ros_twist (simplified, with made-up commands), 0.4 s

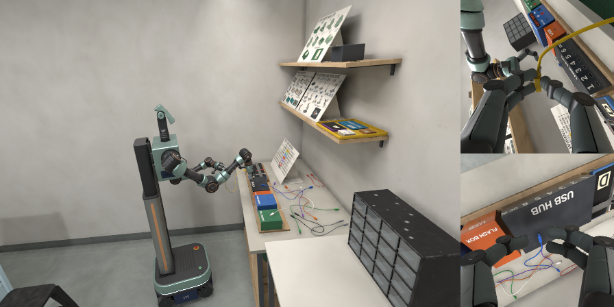R 636 -141 979, 28 20 -94, 44 84 31, 21, tips 0 -19 129, 12 19 131, -12 19 131. L 488 34 991, 49 -87 -9, 42 33 -84, 3, tips 0 12 145, 12 -8 147, -12 -8 147. Base. Camera 109 -1666 1800, 22 91 -35, 96 -26 -8

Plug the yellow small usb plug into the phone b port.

right_twist: {linear: {x: 0.003, y: 0.012, z: 0.011}, angular: {x: 0.05, y: -0.02, z: 0.02}}
right_gripper: {position: 0.021}
right_thumb: {thumb_x: 0.000, thumb_y: 0.000, thumb_z: 0.000}
right_index: {index_x: 0.000, index_y: 0.000, index_z: 0.000}
right_middle: {middle_x: 0.000, middle_y: 0.000, middle_z: 0.000}
left_twist: {linear: {x: 0.071, y: 0.056, z: -0.060}, angular: {x: 0.64, y: -0.03, z: 0.21}}
left_gripper: {position: 0.000}
left_thumb: {thumb_x: 0.000, thumb_y: 0.000, thumb_z: 0.000}
left_index: {index_x: 0.000, index_y: 0.000, index_z: 0.000}
left_middle: {middle_x: 0.000, middle_y: 0.000, middle_z: 0.000}
cmd_vel: {linear: {x: 0.000, y: 0.000}, angular: {z: 0.000}}
